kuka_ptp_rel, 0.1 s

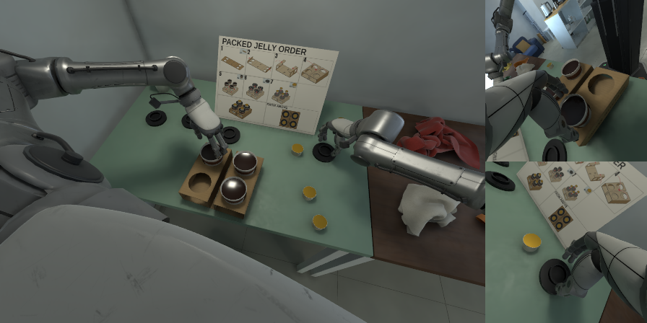R joints 62 36 -83 93 44 -41 41, 673 -16 50, 0 0 -100, 71 70 0, 56, tips 13 15 134, 25 87 136, 7 87 135, -11 43 72. L joints 26 80 -39 123 109 -64 -67, 433 329 116, 0 0 -100, 23 97 0, 84, tips 10 -1 134, 26 -100 135, 7 -101 135, -11 -43 68. Torso joints 781. Base. Head 28 57. Camera 117 35 666, 48 26 -84, 47 -88 0

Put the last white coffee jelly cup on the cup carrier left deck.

R: GRIP(55.2)
L: PTP_REL {A1 -0.75, A2 1.13, A3 1.03, A4 -1.87, A5 1.08, A6 1.00, A7 0.28}
L: GRIP(84.1)
